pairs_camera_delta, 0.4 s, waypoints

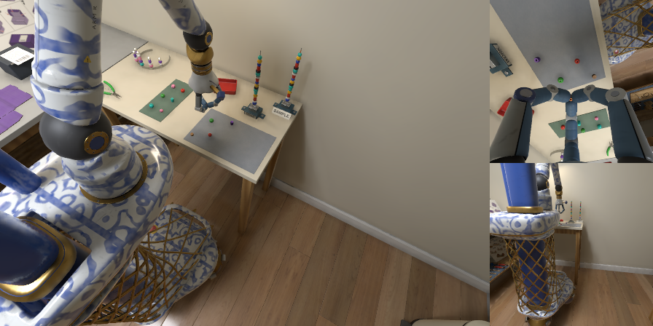R -132 -193 805, -5 54 84, -98 12 -14, 2, tips 0 -10 132, 8 5 132, -7 4 132. Base. Camera 1479, 6 -54 -84

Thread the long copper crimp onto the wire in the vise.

position x=+98 y=-91 z=-58 rotation rx=+0.0 ry=+0.1 rz=+0.1 grip=-2 thumb thumb_x=+0 thumb_y=+0 thumb_z=-1 index index_x=-1 index_y=+0 index_z=-1 middle middle_x=+1 middle_y=-1 middle_z=-1 | base forward=+0 left=+0 turn_left=+0.0
